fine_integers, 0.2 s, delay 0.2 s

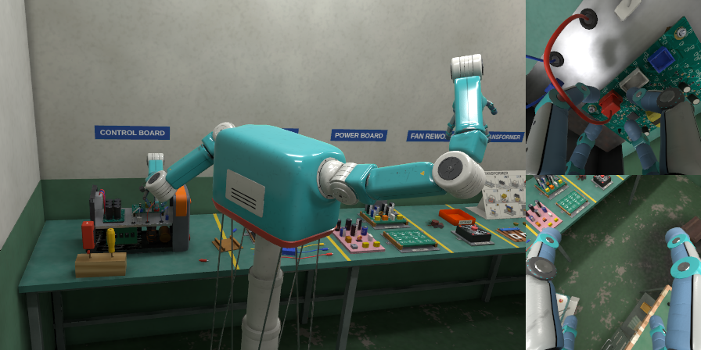R 330 -453 792, 67 9 -74, -31 -87 -38, 126, tips 0 -73 123, 72 0 123, 0 72 123, -72 0 123. L -75 689 203, 3 3 -100, -91 41 -1, 40, tips 0 27 123, 27 0 123, 0 -27 123, -27 0 123. Base. Camera -954 -1001 1011, 63 70 -32, 76 -65 8
32960,-45291,79232,-26327,6337,-9825,12610,0,-7257,12321,7237,0,12328,0,7243,12325,-7240,0,12327,-7489,68941,20350,-16912,26004,129,4039,0,2719,12292,2734,0,12284,0,-2661,12304,-2664,0,12275,0,0,0

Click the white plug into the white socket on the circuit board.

32961,-45302,79227,-26330,6339,-9818,12610,0,-7253,12323,7235,0,12329,0,7235,12329,-7235,0,12329,-10614,67473,25025,-17978,23775,163,4009,0,2702,12288,2756,0,12271,0,-2639,12308,-2647,0,12277,11,2,-3
